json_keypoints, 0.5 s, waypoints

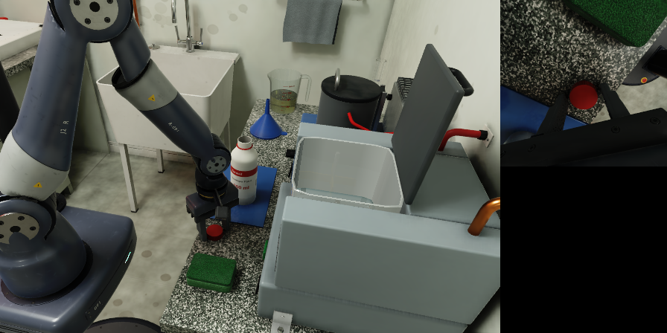R 341 208 16, 1 1 -100, -69 -73 -1, 52. Camera 523 -347 646, -14 79 -60, 98 20 3
{"arm": {"points": [339.8, 207.0, 136.4, 365.5, 234.3, 16.7, 315.9, 181.6, 16.0]}}

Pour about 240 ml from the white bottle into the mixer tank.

{"arm": {"points": [337.0, 209.8, 146.2, 365.6, 238.5, 26.7, 312.3, 180.9, 25.8]}}
